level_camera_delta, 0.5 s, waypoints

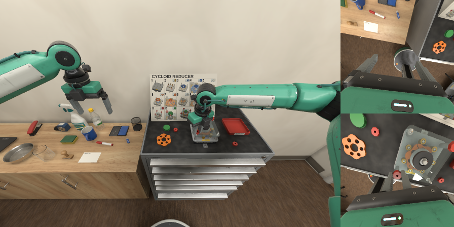R 135 433 376, -1 100 0, 89 1 45, 23. L -310 295 366, 0 100 0, 100 0 1, 110. Base. Camera 531, 0 65 76, 100 0 0

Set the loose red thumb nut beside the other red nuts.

R494480503500527500489 L500500500500500500500 B500500500
